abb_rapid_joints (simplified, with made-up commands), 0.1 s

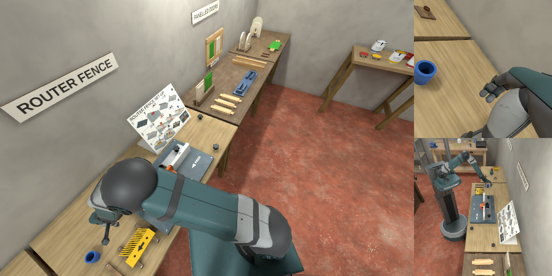R joints -71 53 101 -11 0, 242 567 127, -1 0 -100, 33 94 -1, 66, tips 15 6 124, 21 88 125, 4 87 125. Torso joints 830. Base. Camera 15 160 925, 62 -11 -78, -17 -99 0
MoveAbsJ [-70.7,52.9,101.1,-10.7,0.4], v10, fine, tool0;
g_MoveTo 66.5;
Set_thumb [15.3,6.0,124.0];
Set_index [21.2,87.5,125.3];
Set_middle [4.0,87.3,125.2];
Set_torso [829.7];
Set_base [0.0,0.0,0.0];

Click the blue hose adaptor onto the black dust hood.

MoveAbsJ [-75.5,55.8,95.7,-8.7,0.7], v300, fine, tool0;
Set_thumb [15.6,6.2,123.9];
Set_index [21.1,87.3,124.9];
Set_middle [4.1,87.7,125.3];
Set_base [-0.2,0.0,0.0];
